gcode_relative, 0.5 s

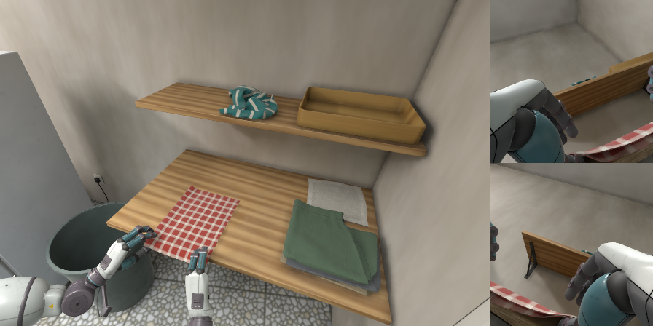R 628 -119 793, 91 34 -25, 23 8 97, 29, tips 22 34 153, 30 83 154, 6 84 154. L 631 82 799, 90 -37 -24, -22 9 -97, 27, tips 22 -34 153, 29 -82 154, 6 -82 155. Base. Camera 246 -393 1504, 78 26 -57, 33 -94 2

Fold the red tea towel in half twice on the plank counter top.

T1 G91 G1 X-1.4 Y-0.7 Z-5.8 A0.0 B0.0 C0.0 S12.5
T1 M100 (thumb) 0.1 6.2 -0.5
T1 M100 (index) 0.0 -9.1 -0.3
T1 M100 (middle) 0.0 -8.7 -0.3
T2 G91 G1 X-0.8 Y0.4 Z-5.8 A0.0 B0.0 C0.0 S13.3
T2 M100 (thumb) 0.3 -5.0 0.2
T2 M100 (index) 0.0 7.1 0.1
T2 M100 (middle) 0.0 8.2 0.3
